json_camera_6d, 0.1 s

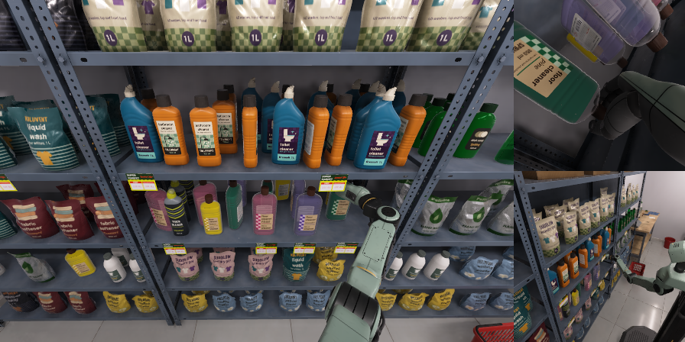R 397 32 900, 36 -52 77, -93 -19 31, 36, tips 20 30 148, 31 84 149, 9 85 149, -13 52 68. Base. Head 0 31. Camera 1513, 0 -85 -52
{"arm": {"position": [0.397, 0.032, 0.900], "rotation": [0.013, 0.830, 0.557, -0.932, -0.192, 0.307], "gripper": 0.036, "thumb": [0.020, 0.030, 0.148], "index": [0.031, 0.084, 0.149], "middle": [0.009, 0.085, 0.149], "ring": [-0.013, 0.052, 0.068]}, "base": [0.000, 0.000, 0.000], "head": [0.000, 0.550]}

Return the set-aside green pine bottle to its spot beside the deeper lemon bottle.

{"arm": {"position": [0.396, 0.033, 0.900], "rotation": [0.013, 0.831, 0.556, -0.932, -0.191, 0.307], "gripper": 0.050, "thumb": [0.020, 0.021, 0.148], "index": [0.031, 0.094, 0.149], "middle": [0.008, 0.093, 0.149], "ring": [-0.013, 0.049, 0.075]}, "base": [0.000, 0.000, 0.000], "head": [-0.001, 0.550]}
